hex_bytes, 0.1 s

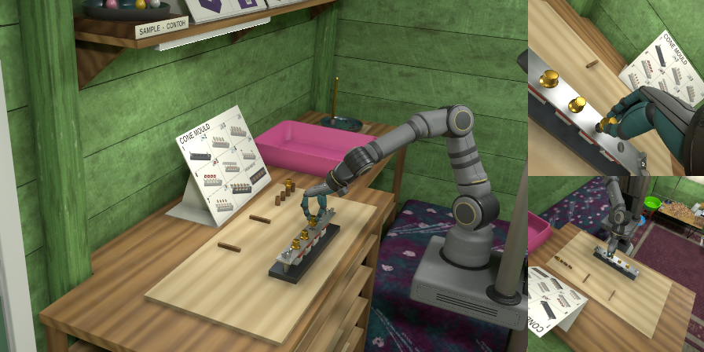R 176 742 1470, -1 100 -1, -90 -1 44, 11, tips 11 26 105, 18 48 106, 3 51 105. Base. Camera 854, 2 39 92, 100 -5 0

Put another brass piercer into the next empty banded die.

7FB7F5815800800800FFF800800800800800800800800800800800800
